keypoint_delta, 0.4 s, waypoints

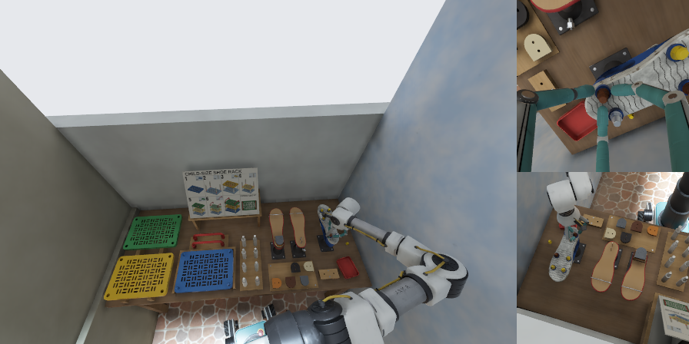R 409 1079 464, 0 100 0, 81 0 59, 25, tips 0 -19 199, 17 10 199, -17 9 199. Base. Camera 2033, 0 75 66, 100 1 0

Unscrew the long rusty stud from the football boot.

R500504500500500533499500467t500504500i496498500m504498500 B500500500
